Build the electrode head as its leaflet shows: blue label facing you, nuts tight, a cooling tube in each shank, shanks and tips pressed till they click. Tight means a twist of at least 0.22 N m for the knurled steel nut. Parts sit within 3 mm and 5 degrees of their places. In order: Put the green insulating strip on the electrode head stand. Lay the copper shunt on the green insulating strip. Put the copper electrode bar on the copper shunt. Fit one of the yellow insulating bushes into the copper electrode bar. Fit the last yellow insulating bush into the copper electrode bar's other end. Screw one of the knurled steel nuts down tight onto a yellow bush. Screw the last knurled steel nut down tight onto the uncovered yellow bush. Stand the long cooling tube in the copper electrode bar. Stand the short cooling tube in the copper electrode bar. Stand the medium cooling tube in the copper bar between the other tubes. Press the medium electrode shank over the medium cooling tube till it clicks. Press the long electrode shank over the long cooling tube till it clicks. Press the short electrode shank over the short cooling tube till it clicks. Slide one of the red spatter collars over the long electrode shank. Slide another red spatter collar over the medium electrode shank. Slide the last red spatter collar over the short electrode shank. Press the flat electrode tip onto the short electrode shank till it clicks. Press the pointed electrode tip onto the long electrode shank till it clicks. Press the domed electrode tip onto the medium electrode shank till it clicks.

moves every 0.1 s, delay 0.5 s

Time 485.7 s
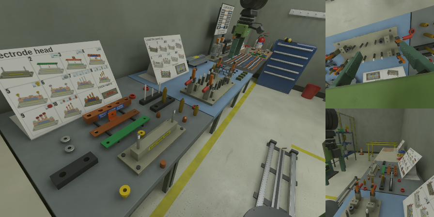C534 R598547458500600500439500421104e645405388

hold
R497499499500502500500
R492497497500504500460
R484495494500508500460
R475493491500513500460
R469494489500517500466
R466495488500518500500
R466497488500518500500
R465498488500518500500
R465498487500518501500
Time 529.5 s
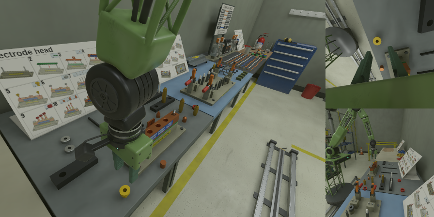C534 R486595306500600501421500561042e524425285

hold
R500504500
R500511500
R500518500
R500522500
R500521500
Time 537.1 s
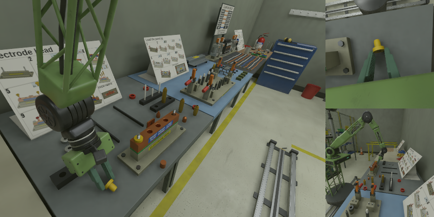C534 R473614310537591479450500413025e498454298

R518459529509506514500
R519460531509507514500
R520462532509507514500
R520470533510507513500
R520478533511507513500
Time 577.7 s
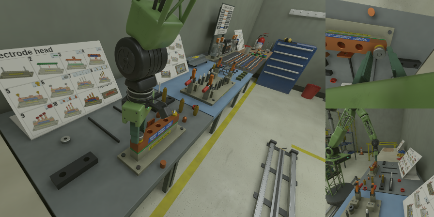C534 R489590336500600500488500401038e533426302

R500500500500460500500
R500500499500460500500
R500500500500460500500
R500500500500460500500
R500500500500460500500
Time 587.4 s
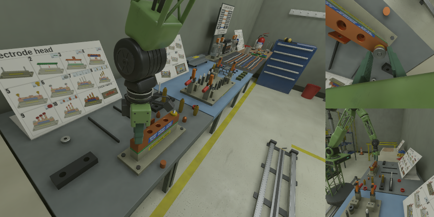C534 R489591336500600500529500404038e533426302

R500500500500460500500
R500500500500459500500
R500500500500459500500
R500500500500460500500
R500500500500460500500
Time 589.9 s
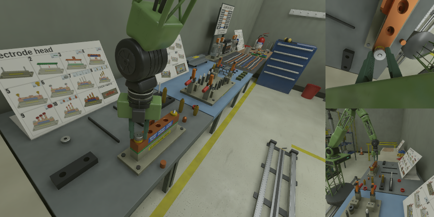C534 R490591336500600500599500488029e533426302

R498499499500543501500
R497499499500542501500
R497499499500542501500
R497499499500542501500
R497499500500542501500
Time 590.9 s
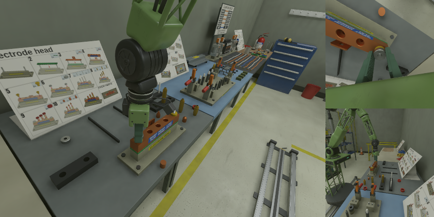C534 R490591336500600500490500400029e533426302

R497499500501543501500
R497499500500542501500
R498499500500542501500
R498499500500542501500
R498499500500542501500
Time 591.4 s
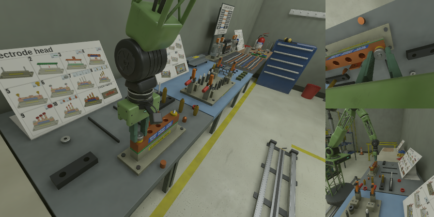C534 R490591336501600499429500430029e533426302

R498499500500542500500
R498499500500533500500
R498499500501517500500
hold
R498499500500501501500
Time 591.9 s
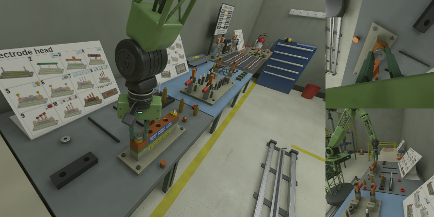C534 R490591336500600500400500500029e533426302

hold
hold
hold
R498499500500514500500
R498499500500525500500
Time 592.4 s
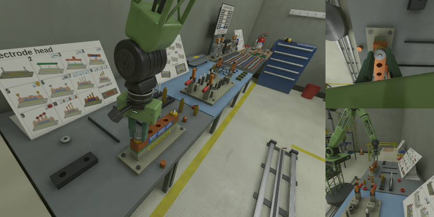C534 R490591336501600500407501537029e533426302

R498499500500519501500
R498499501500508501500
hold
hold
R499499501501509500500
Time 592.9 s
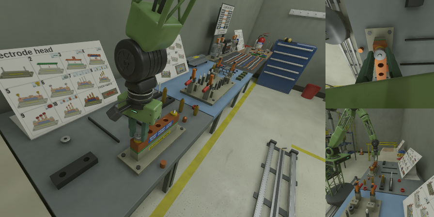C534 R490591336501600500413501549029e533426302

R499499501501517500500
R499499500500513501500
hold
hold
R499499501500509500500
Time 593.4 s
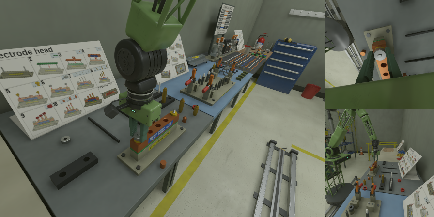C534 R490591336500600500420500559029e533426302

R499499501500516500500
R499499501500512500500
hold
hold
R499499500501510500500
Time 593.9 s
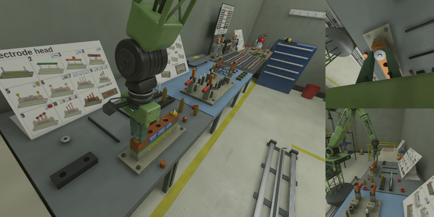C534 R490591336500600500430500572028e533426302

R499499500501517500500
R499499500500513500500
hold
hold
R499499500500510501500
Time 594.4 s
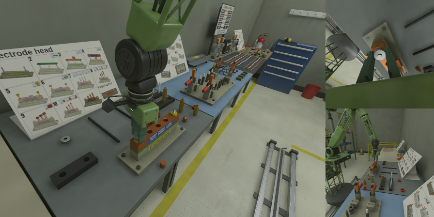C534 R490591336500600500441500581027e533426302

R499499500500518501500
R499499500500514500500
hold
hold
R500499500500515500500
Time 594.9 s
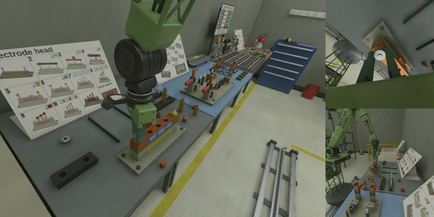C534 R489591336500600500457500590027e533426302

R500499500500526500500
R500500500500520500500
R500500500
hold
R500500500500501500500
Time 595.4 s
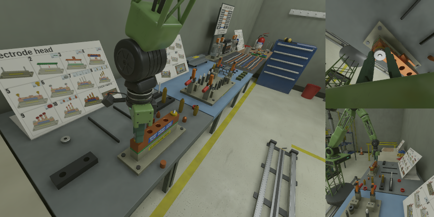C534 R489591336500600500475500597029e533426302

R500500500500501500510
R500500500500501500509
hold
hold
R500499500
R500492500
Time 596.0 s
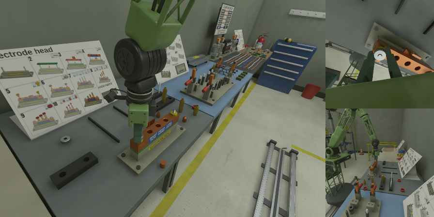C534 R489591336500600500492500600029e533426302

R499484500
R495482501500498500500
R491485501500496500505
R489491502500490500500
R489495502500484500500
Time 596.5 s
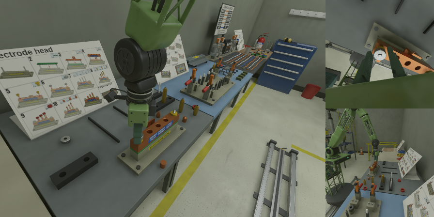C534 R489590336500600500493500600038e533425301

R487500503500482500500
R484502503500481500500
R483504503500481500500
R482505503500481500500
R482505503500481501500
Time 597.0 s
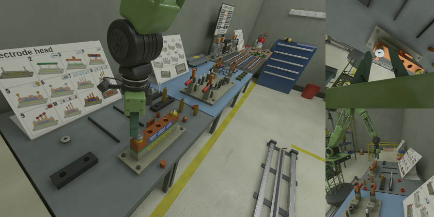C534 R486583337500600500482500598043e536423299

R482505503500481501500
R482505503500481500500
R482505503500481500500
R482505503500481500500
R482505504500481500500
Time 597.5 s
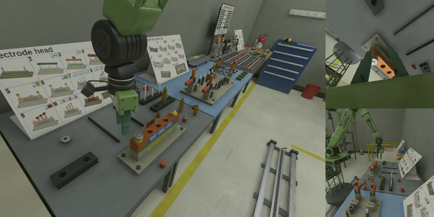C534 R476585339500600500446500584043e530427300

R481505504500481500500
R482506503500481500500
R482505502500481501500
R482505503500481501500
R482505504501482500500
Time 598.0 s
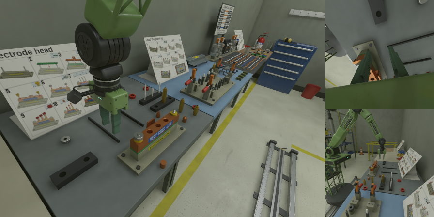C534 R466587341500600500419500559043e523432301

R482506503500482500500
R482504503500481500500
R483504504500481500500
R482506503500481500500
R482505503500481501500
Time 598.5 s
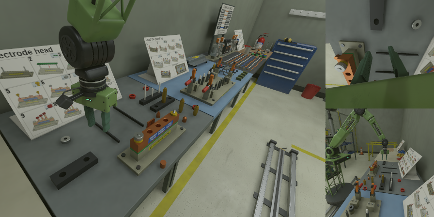C534 R457590342500600500405500531043e519436302

R482504503500481501500
R482505503500481500500
R481506503500481500500
R481505503500481500500
R483505503500481500500
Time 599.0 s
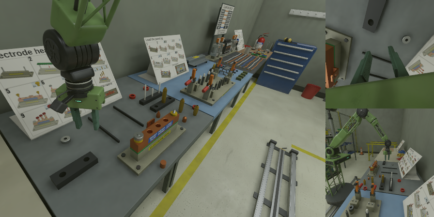C534 R447593345500600500400500492043e512443303

R482506503500481500500
R482505503501481501500
R482504503501481501500
R483505503500481500500
R484507503500482500500
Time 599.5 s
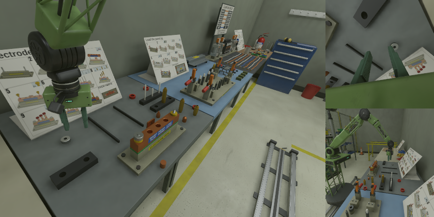C534 R437596346500600500410500457043e506450304

R486507502500485500500
R490509502500488500500
R494512501500493500500
R496511501
R498507500
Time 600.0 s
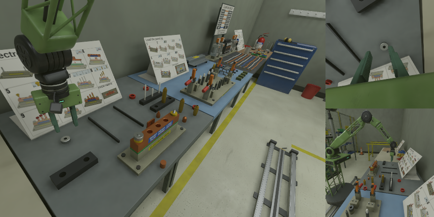C534 R428598348500600500430500429043e500456305

hold
R500500500
hold
R500502500
R500506500
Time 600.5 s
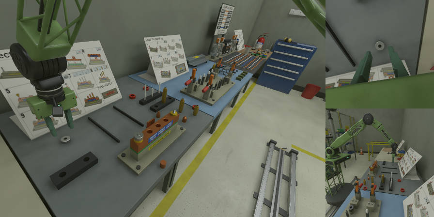C534 R424603349500600500439500421043e497461306

R500511500
R500518500
R500522500
R500520500
R501513500
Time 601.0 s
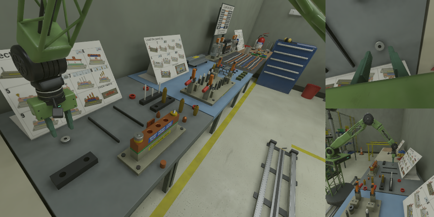C534 R424604349500600500439500421043e497461306

R500506500
R500504500
hold
hold
R500499500500500500460
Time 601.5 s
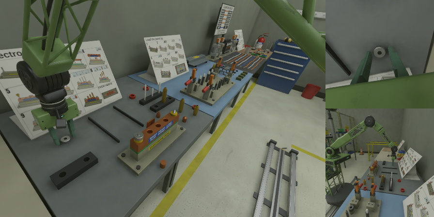C534 R424614349500600500439500421043e493467308

R500500500500500500460
R500500500500500500460
R500500500500500500469
R500499500
R502494500
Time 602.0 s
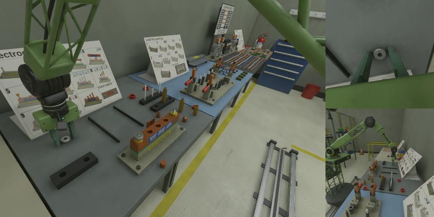C534 R424615349500600500439500421041e493468308

R505488501500499500500
R514485504500494500500
R524486508500489500500
R534486511500485500500
R541485512500483500500
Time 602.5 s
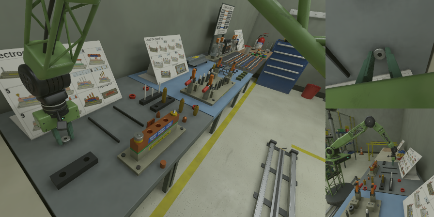C534 R424615349500600500439500421029e493468308

R544485512500482500500
R544486513500481499500
R543486513500481499500
R543486513500482499500
R544485513500482499500
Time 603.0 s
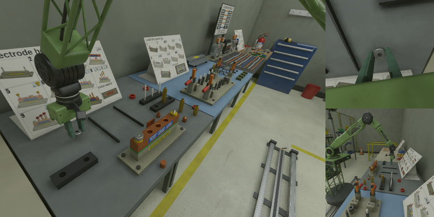C534 R439606353499600500457500410029e503457310

R544485513500482499500
R543485513499482500500
R543485513500482500500
R544486513500482500500
R543486512500482499500
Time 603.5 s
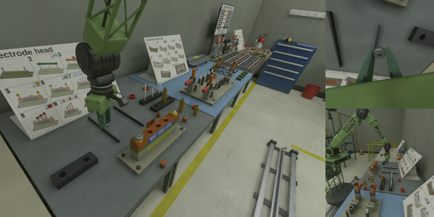C534 R463599359500600501490501400029e518444315

R544485513500482499500
R543485513500481499500
R543485513500481500500
R543486513500482500500
R542486513500483499500
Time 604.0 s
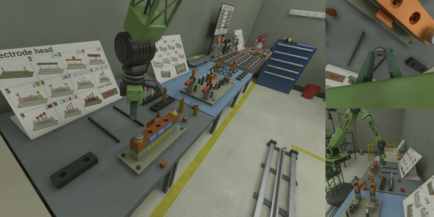C534 R486591366499600500524500403029e535434318

R539488511500484499500
R529494509500487500500
R520500506500491500500
R510506504
R505509501
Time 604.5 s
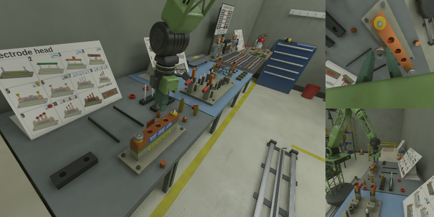C534 R510583372500600500555500417029e551426320

R501507500
R500503500500499500500
hold
hold
R500502500
